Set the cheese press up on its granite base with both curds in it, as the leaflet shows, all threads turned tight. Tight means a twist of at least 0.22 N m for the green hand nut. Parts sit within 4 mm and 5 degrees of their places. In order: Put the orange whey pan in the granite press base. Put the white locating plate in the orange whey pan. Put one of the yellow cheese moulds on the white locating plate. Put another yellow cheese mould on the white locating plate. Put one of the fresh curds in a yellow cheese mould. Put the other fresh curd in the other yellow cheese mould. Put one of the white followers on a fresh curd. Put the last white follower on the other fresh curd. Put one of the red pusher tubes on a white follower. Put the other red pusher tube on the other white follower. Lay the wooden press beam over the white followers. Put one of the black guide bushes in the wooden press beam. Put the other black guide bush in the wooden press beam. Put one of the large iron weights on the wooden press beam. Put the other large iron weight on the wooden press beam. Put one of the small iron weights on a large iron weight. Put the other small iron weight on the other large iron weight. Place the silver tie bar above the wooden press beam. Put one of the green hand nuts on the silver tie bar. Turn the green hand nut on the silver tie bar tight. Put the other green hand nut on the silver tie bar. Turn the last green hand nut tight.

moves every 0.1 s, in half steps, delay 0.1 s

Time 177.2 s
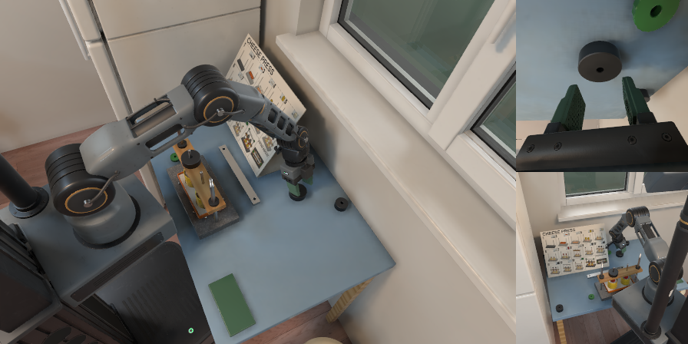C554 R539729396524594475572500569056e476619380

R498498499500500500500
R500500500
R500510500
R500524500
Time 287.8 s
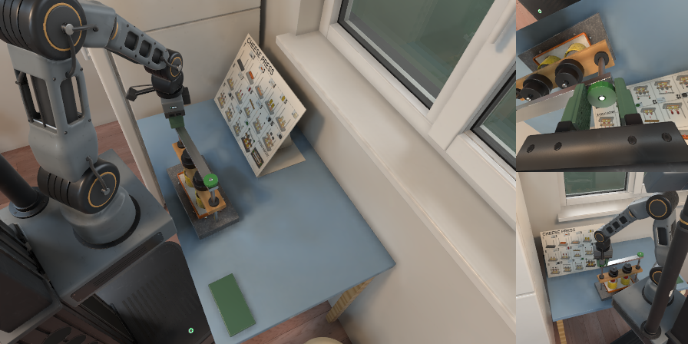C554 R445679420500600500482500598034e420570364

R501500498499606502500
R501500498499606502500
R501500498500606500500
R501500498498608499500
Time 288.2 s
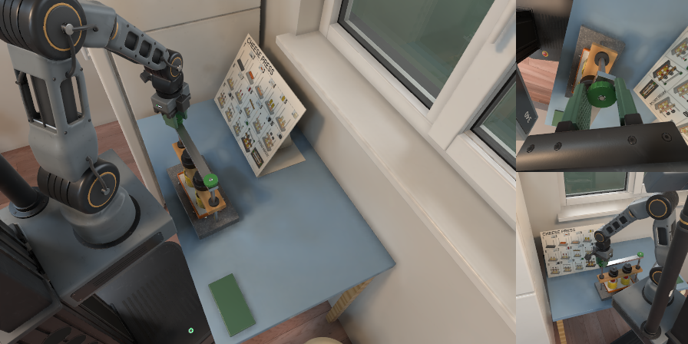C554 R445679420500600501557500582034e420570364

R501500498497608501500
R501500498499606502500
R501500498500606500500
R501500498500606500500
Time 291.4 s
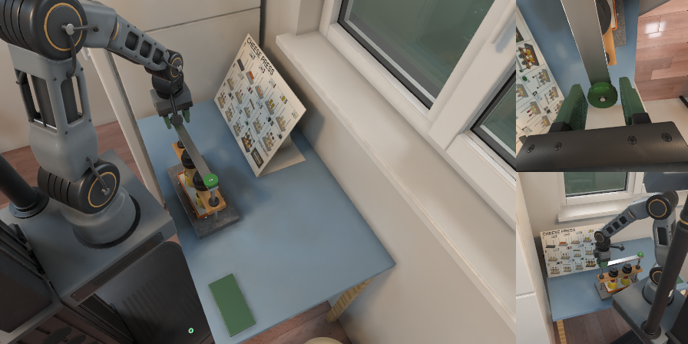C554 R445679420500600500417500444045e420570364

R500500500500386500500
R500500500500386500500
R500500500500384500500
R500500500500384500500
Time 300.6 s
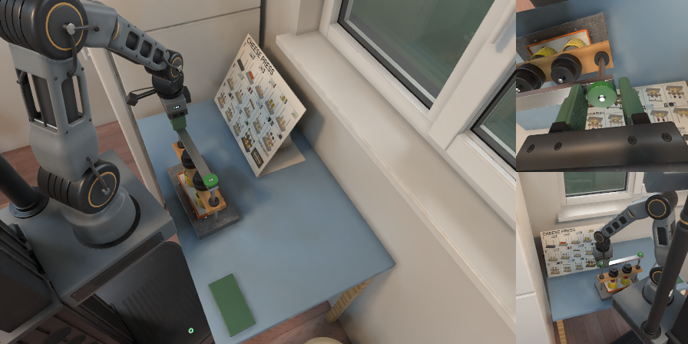C554 R445680420500600500448500585044e420570365

R500500500500442500500
R501500498500478500500
hold
R500500500
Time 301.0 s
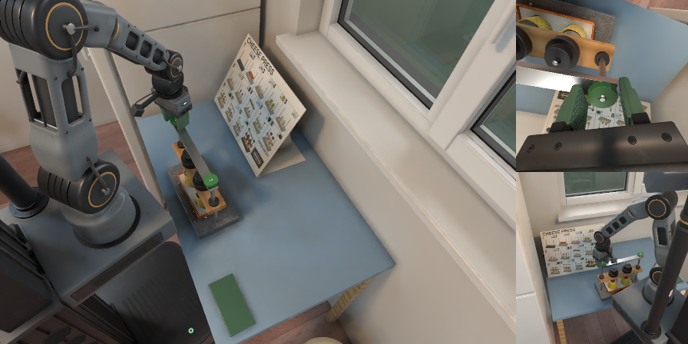C554 R445680420500600500421500561044e420570365

R500500500500502500460
R500500500500508500460
R500500500500518500460
R500500500500536500500
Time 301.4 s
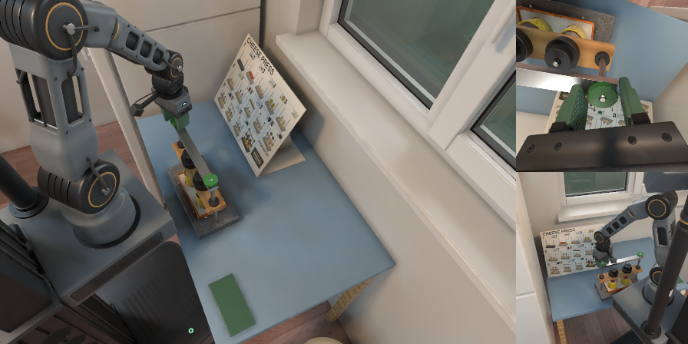C554 R445680420500600500424500565042e420570365

R500500500500556500463
R503500499500578500500
R503500499500596500500
R503500499500602500500
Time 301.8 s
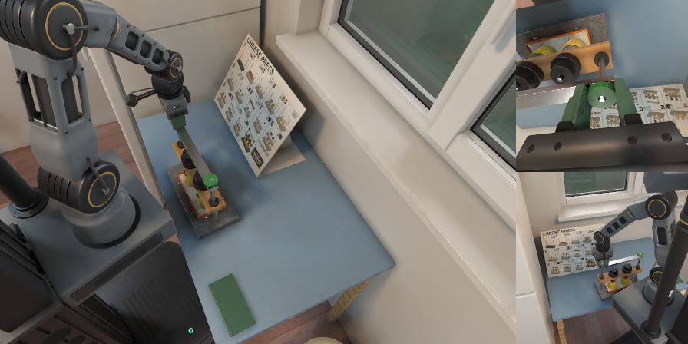C554 R444680420500600500461500592033e420570365

R501500498500604500500
R501500498500606500500
R501500498500606500500
R501500498500604500500
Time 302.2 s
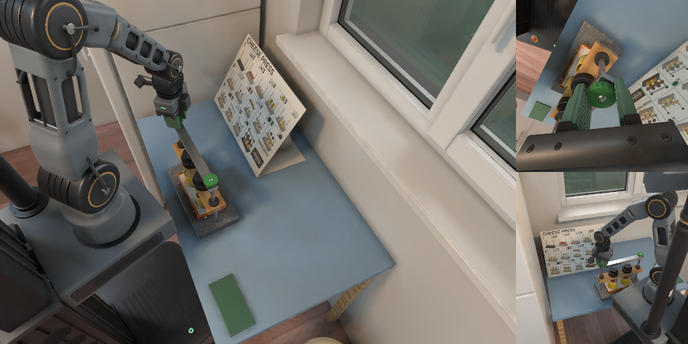C554 R445680420500600500537500593033e420570365

R501500498500604500500
R501500498500604500500
R501500498500604500500
R501500498500604500500
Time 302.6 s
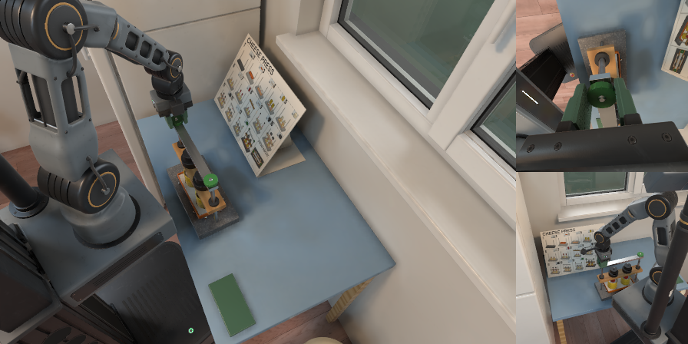C554 R445680420500600500591500541033e420570365

R501500498500604500500
R503500499500604500500
R503500499499604502500
R503500499500604500500
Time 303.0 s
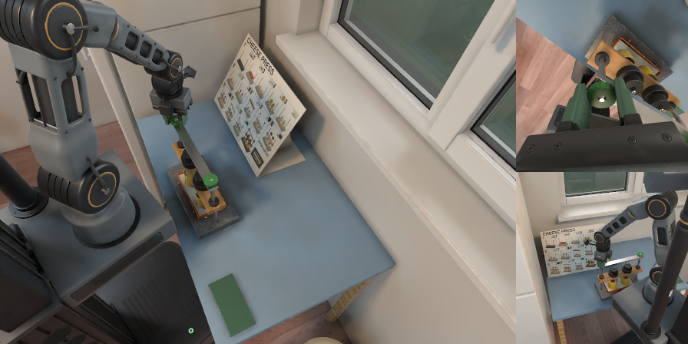C554 R445680420500600500594500466033e420570365

R503500499500604500500
R503500499500604500500
R503500499500604500500
R503500499500604500500
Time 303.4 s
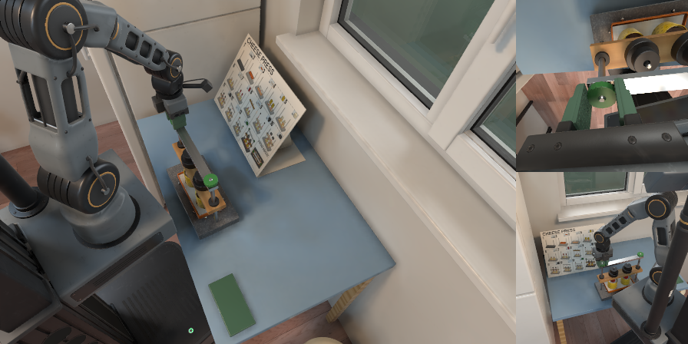C554 R444680420500600500544500410033e420570365

R503500499500602500500
R503500499500598500500
R503500499500592500500
R503500499500582500500
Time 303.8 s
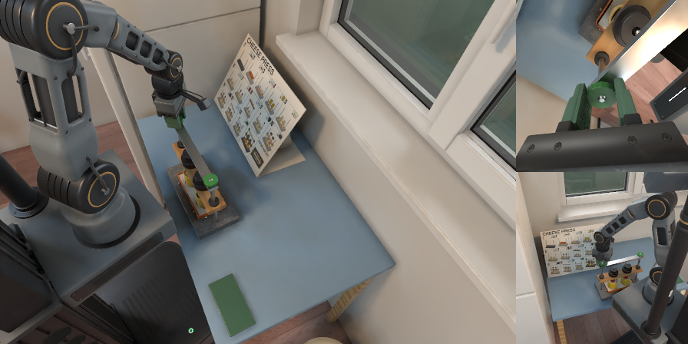C554 R444680420500600500465500406033e420570365

R503500499500574500500
R503500499500572500500
R501500498500570500500
R501500498500552500500
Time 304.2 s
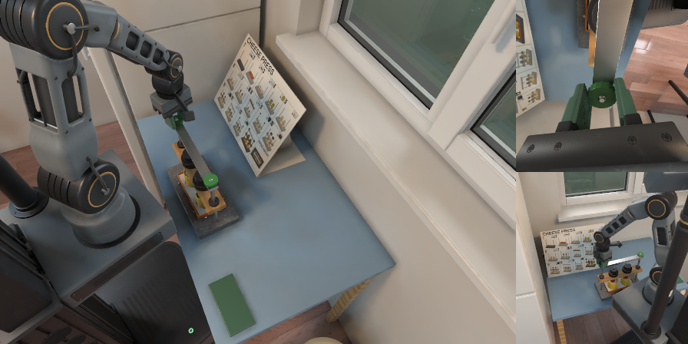C554 R445680420500600500426500432033e420570365

R500500500500476500500
hold
hold
R500500500500496500500
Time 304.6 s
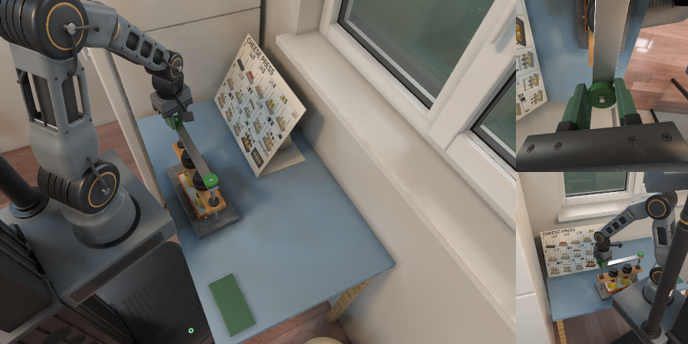C554 R445680420500600500429500430033e420570365

hold
R500500500500504500500
R500500500500518500500
R500500500500524500500
R500500500500516500500
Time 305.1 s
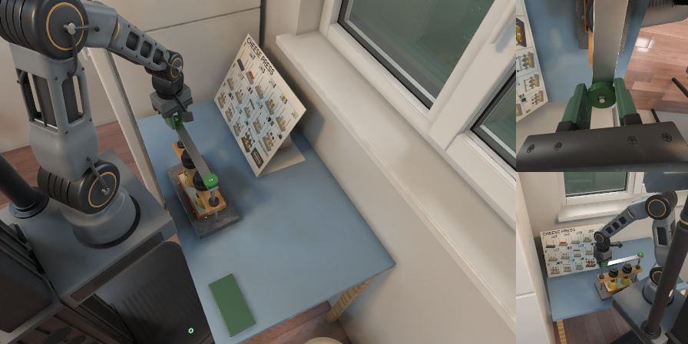C554 R445680420500600500425500434033e420570365

hold
hold
R500500500500504500514
hold
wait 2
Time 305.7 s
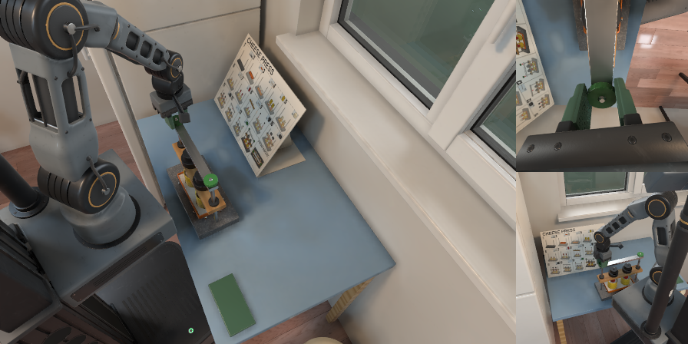C554 R445680420500600500422500437033e420570365

hold
hold
hold
hold
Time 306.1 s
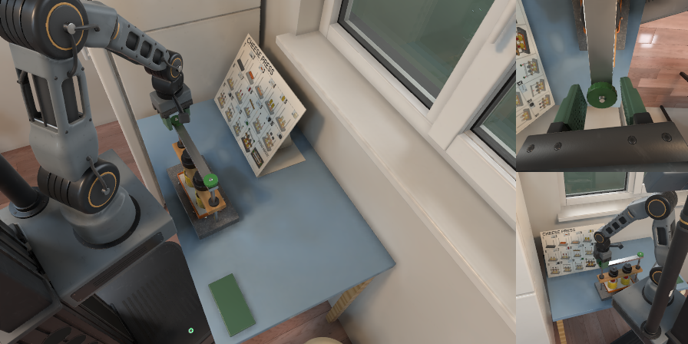C554 R445680420500600500422500438047e420570365

R500490500
R500474500
R500460509
R497450521
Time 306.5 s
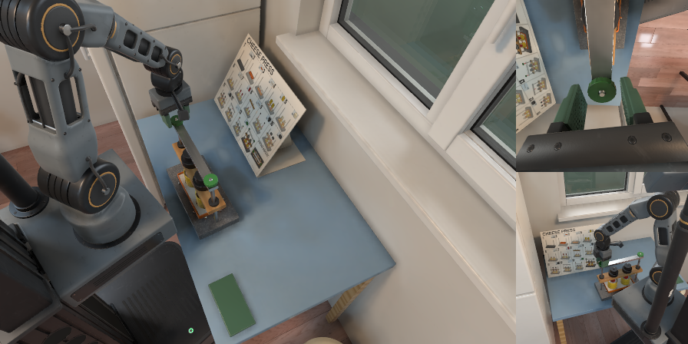C554 R444675421500600500422500438047e419569362

R494440538
R490428550
R487424555
R484426556
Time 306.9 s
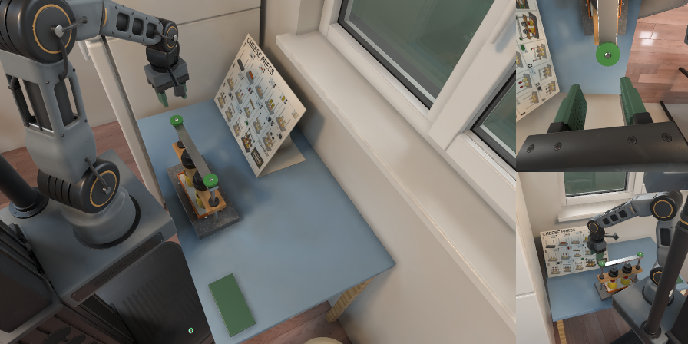C554 R443661430500600500422500438047e417569361

R483438550
R484456537
R490474522
R495488509
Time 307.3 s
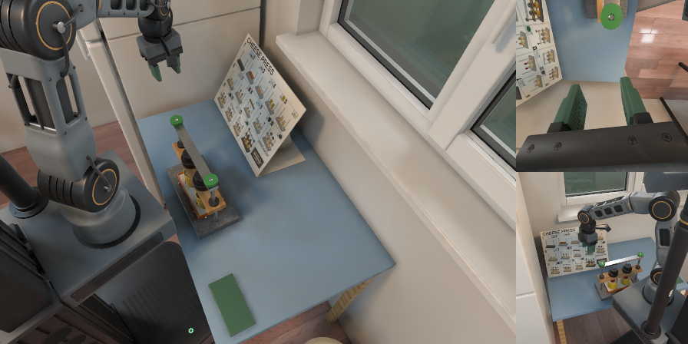C554 R440651438500600500422500438047e416569362

hold
hold
hold
hold
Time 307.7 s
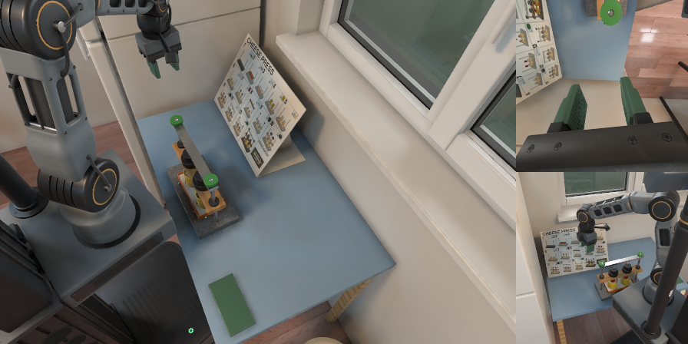C554 R439650439500600500422500438047e416569363

hold
hold
hold
hold
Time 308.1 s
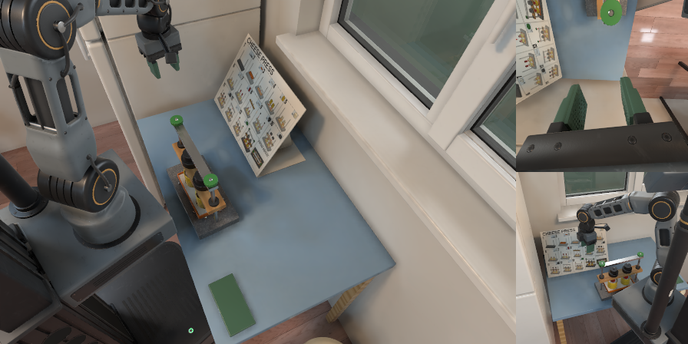C554 R439650439500600500422500438047e416569363

done
